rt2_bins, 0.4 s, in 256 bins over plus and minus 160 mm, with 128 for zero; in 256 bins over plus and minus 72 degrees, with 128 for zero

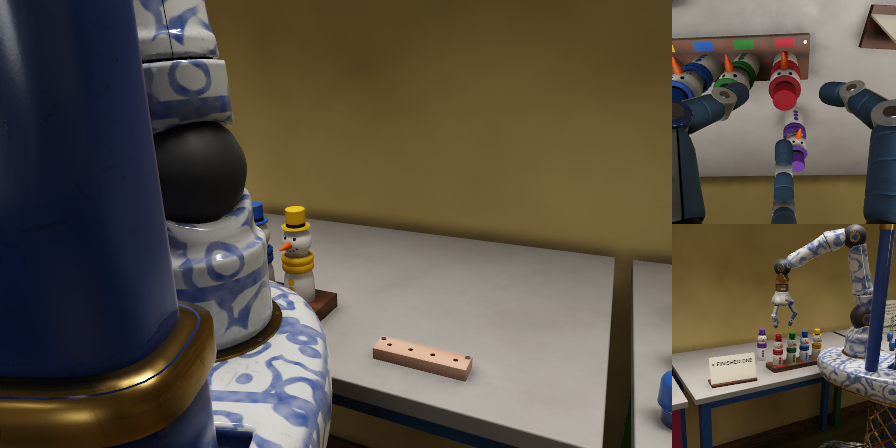R 381 170 230, 1 -1 -100, 81 59 0, 65, tips 0 -41 146, 35 21 146, -34 20 146. Base. Camera -426 -204 392, 94 12 -31, 11 -99 -4

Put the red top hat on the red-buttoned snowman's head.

0 76 149 169 128 128 128 112 128 127 128 128 128 128 127 129 128 128 128 128
